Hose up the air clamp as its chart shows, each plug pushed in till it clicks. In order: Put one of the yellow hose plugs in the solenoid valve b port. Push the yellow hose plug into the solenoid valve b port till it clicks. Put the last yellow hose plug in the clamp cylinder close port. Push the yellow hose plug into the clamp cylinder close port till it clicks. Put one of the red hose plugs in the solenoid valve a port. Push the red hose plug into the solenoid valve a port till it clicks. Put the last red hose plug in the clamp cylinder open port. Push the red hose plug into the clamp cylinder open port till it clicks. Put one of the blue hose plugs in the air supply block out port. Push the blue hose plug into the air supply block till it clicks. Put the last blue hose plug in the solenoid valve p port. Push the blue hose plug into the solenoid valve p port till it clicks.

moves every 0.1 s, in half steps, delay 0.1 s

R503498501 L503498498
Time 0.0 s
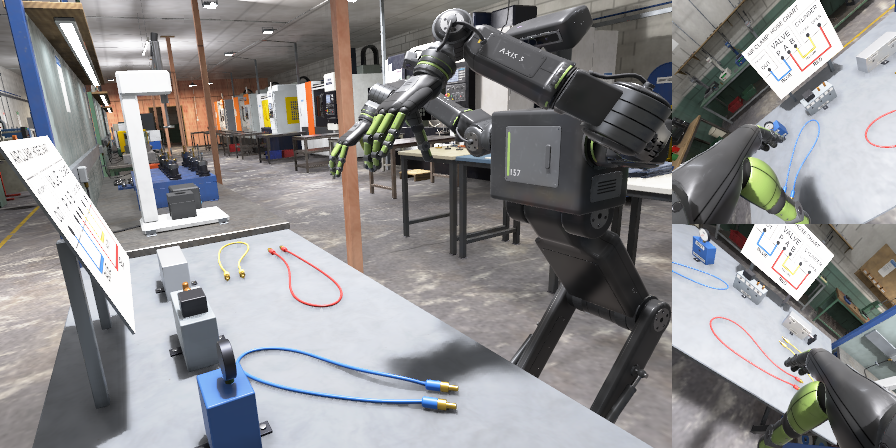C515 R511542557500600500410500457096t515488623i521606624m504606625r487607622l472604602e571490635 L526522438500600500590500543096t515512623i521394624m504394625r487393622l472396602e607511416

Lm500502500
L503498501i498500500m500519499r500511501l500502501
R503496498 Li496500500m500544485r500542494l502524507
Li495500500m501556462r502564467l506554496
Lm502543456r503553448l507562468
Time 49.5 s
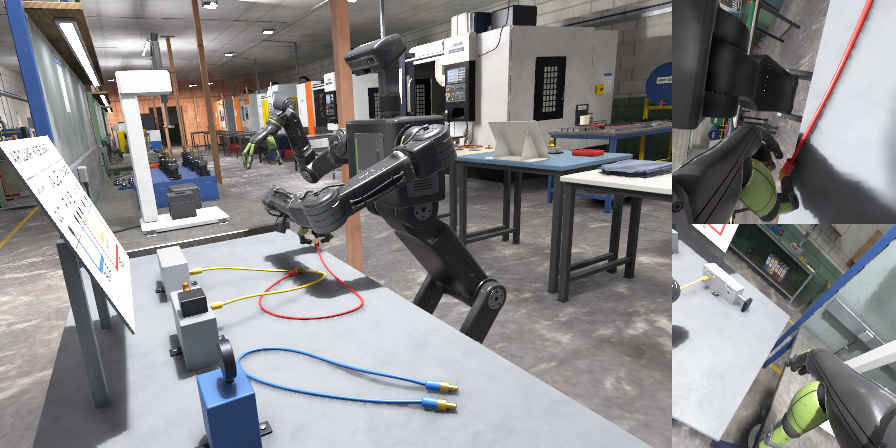C515 R432542641499600500411499455096t515488623i521606624m504606625r487607622l472604602e474556688 L476604587499586551400500499014t517474606i517432608m507457574r490460566l478461560e490558502

L503506498
L502506499
L503506501
L503504501
L502502499
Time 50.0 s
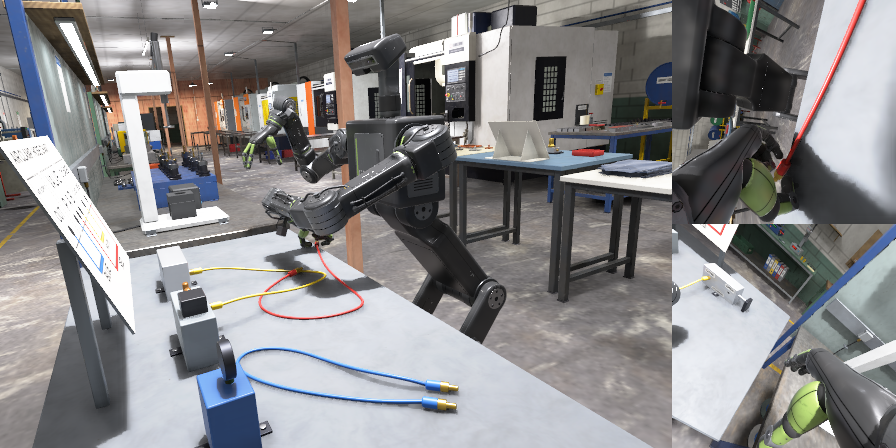C515 R432542641499600500411499455096t515488623i521606624m504606625r487607622l472604602e474556688 L476606587499586551400500499014t517474606i517432608m507457574r490460566l478461560e491559502

L502504499
L502504499
L502498499
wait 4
Lt501501501
Lt501500501i500501500
L504498500t500498500i500502499
L503498498t501490497i502509497m500500497r500500498l501499498
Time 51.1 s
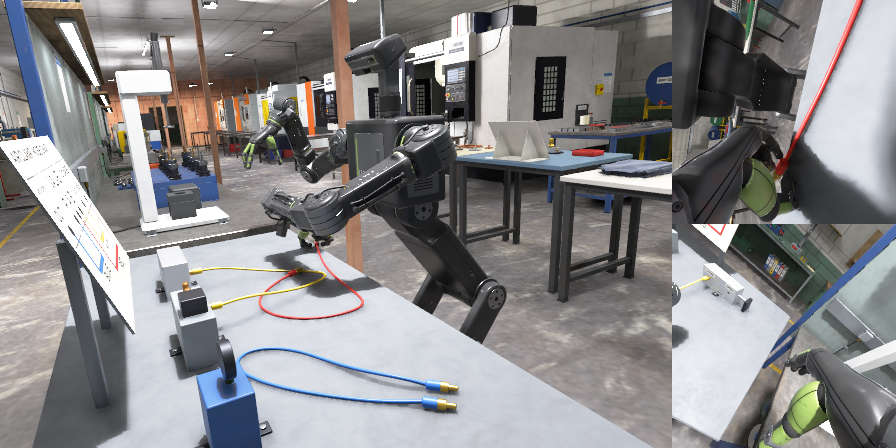C515 R432542641499600500411499455096t515488623i521606624m504606625r487607622l472604602e474556688 L476606587499586551400499499014t517474606i517432607m507457574r490460566l478461560e491559502

Lt501485494i502514494r500500497l501500497
L502500499t502480491i503518491m500500497l501500497
Lt502486494i503513494m500500497r500500497l501500497
Lt502483492i503515492m500500497r500500497
Lt502483490i503517491m500500497l501500498
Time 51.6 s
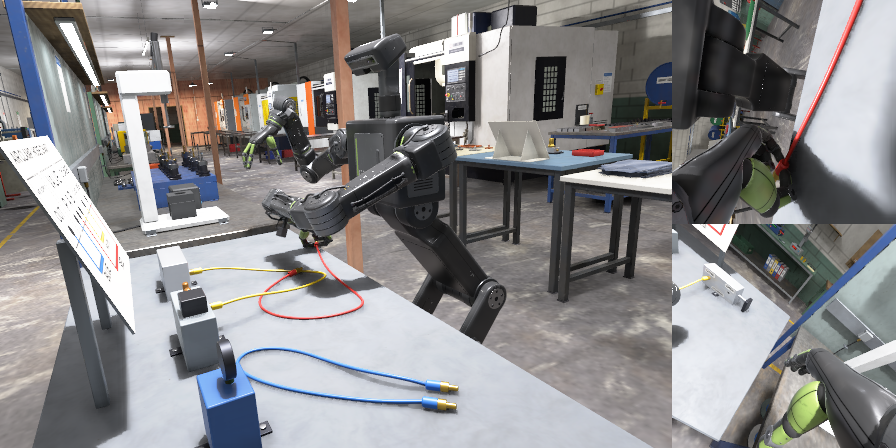C515 R432542641499600500411499455096t515488623i521606624m504606625r487607622l472604602e474556688 L476606586499586551400500499002t519465605i520439606m507457570r490460562l479461556e491559502

Lt502482489i501518490m500500497r500500497l500500498
Lm500500497l500500498
hold
Li504519489m500500497r500499498l500499498
hold
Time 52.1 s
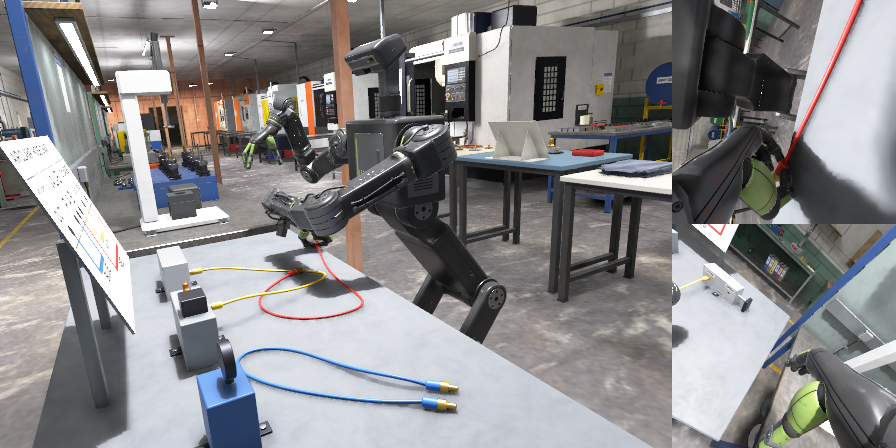C515 R432542641499600500411499455096t515488623i521606624m504606625r487607622l472604602e474556688 L476606586499586551400500499001t518464606i518439607m507457566r490460559l479460553e491559502

L503494498
L503484493500498500500t502481488m500499498r500499499l500499499
L498466478500490500500
L495454456500478500500
L491446431500466500500t501481487m500499500r499499499l500499499
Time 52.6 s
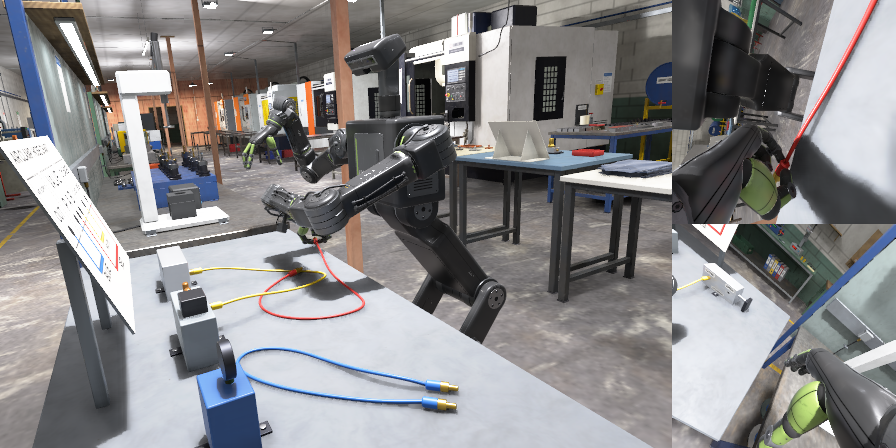C515 R432542641500600500411499455096t515488623i521606624m504606625r487607622l472604602e474556688 L475600582495586551400499490002t519464606i518440607m507456563r490459557l478459552e492557496

L490442413500460500500
L488442407502456499500e554470403
L487448405502454499500
L484462400500454500500
L484476395500454500500
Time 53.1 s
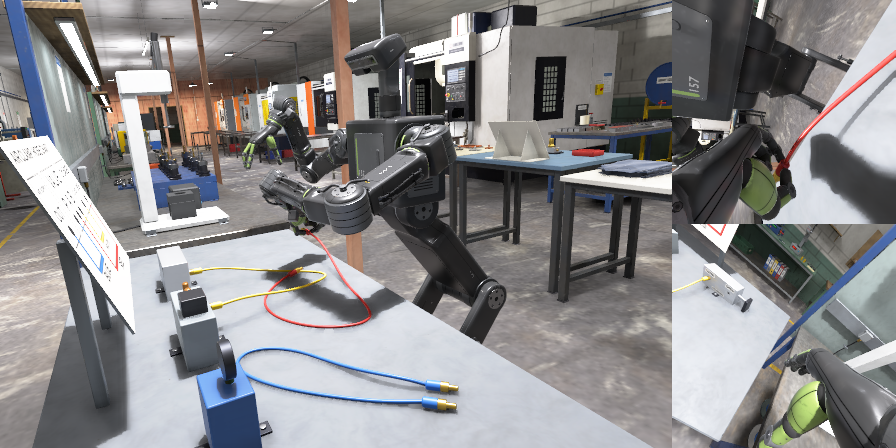C515 R432542641499600500411499455096t515488623i521606624m504606625r487607622l472604602e474556688 L470586556474586545413499451002t519464606i518440607m507455563r490458556l478458551e508551470

L485486393500454500500
L485492390500454500500e583484441
L484494388500454500500e581480449
L483494389500454500500e580486459
L483496389500454500500e574486467
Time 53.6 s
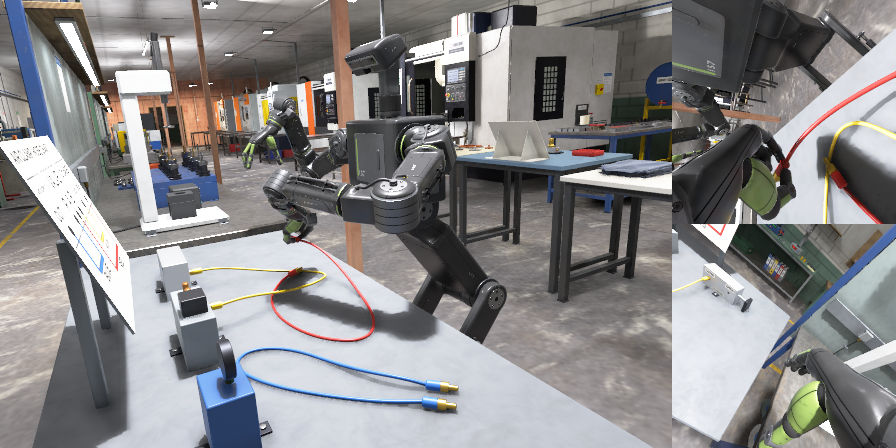C515 R433542641499600500411499455096t515488623i521606624m504606625r487607622l472604602e474557688 L464584525457586530443500418002t519464606i518440607m507455563r490458556l478458551e530547454

L483496389500454500500
L485496390500454500500
L484494388500454500500
L484494388498454501500
L484494388497454499500
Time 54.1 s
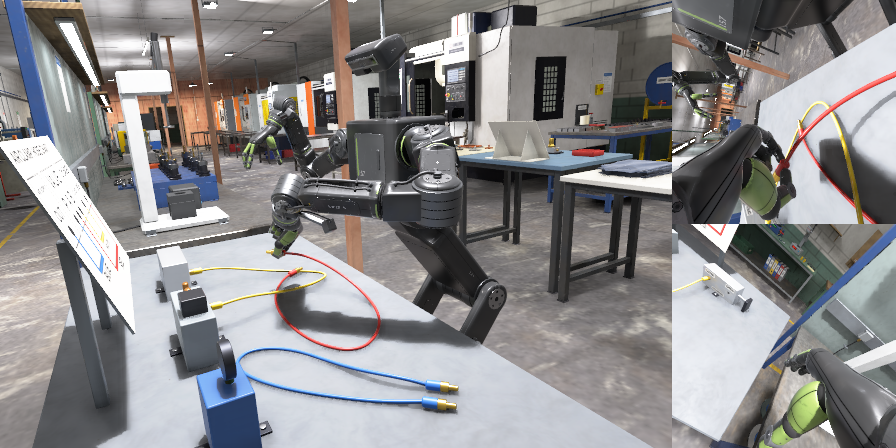C515 R433542641499600500411499455096t515488623i521606624m504606625r487607622l472604602e474557688 L458583494449585509483500401002t519464606i518440607m507455563r490458556l478458551e547544449

L483494389500452500500e535484493
L483496389500452500500e529482494
L484496388498454501500
L484494391498456501500
L480494400500458500500
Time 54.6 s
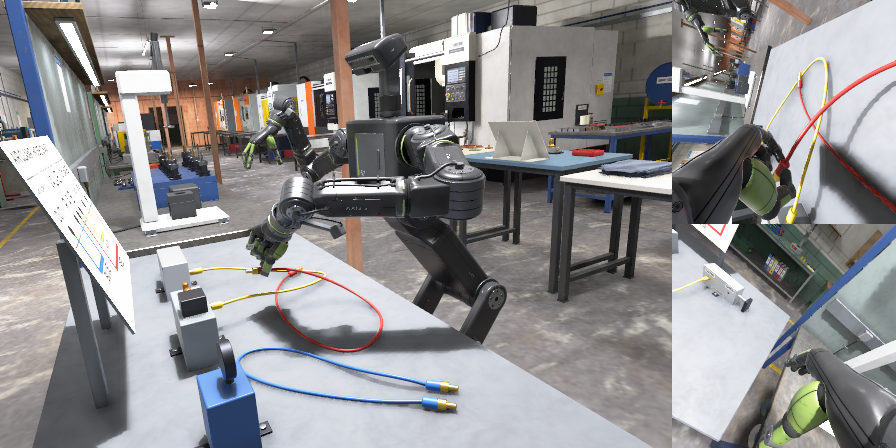C515 R433542641499600500411499455096t515488623i521606624m504606625r487607622l472604602e474557688 L453582463450586487526500404002t519464606i518440607m507455563r490458556l478458551e554541447

L475494412498464501500
L468496435498478501500
L464496459498490501500
L469496479
L480496491
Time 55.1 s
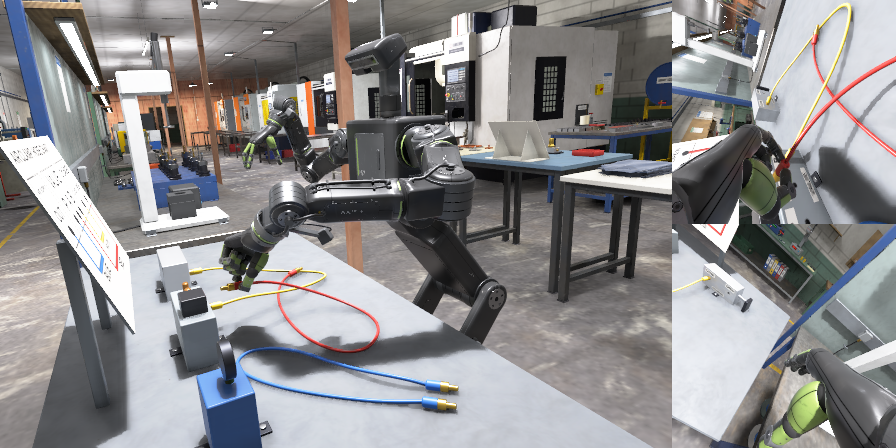C515 R432542641499600500411499455096t515488623i521606624m504606625r487607622l472604602e474557688 L444581446453586478544500410002t519464606i518440607m507455563r490458556l478458551e547541448

L492496495
hold
L503498501
hold
hold
hold
